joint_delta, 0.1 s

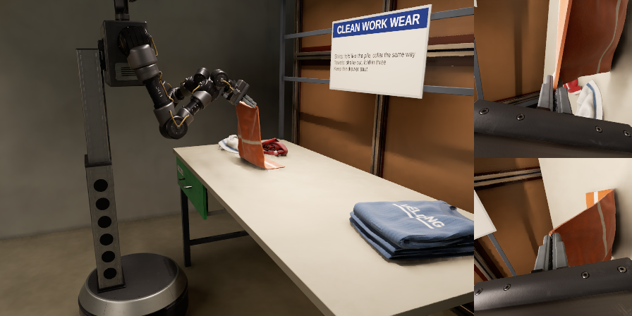R joints 15 5 -12 123 22 -84 -100, 591 -240 1146, 79 2 -61, -61 -2 -79, 3. L joints 38 12 -59 111 19 -86 -57, 593 23 1145, 78 -16 -61, -59 13 -79, 3. Torso joints 943. Base. Camera -133 -1889 1340, 35 90 -24, 93 -37 -1

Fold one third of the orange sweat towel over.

R471533471515500480539497 L478502489515499473509497 B500500500
